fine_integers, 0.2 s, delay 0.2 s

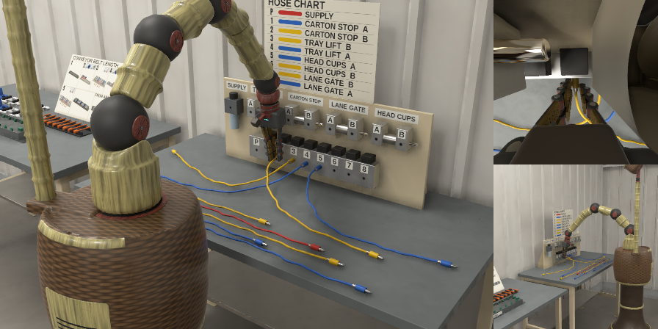R 768 -97 91, 18 -5 -98, -25 -97 0, 17. Base. Camera -930 -726 805, 85 37 -38, 39 -92 -2
76841,-9676,9064,30785,-3978,2923,1652,0,0,0

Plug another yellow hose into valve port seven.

76403,-9559,9575,30784,-3971,2933,2462,4,-1,-1
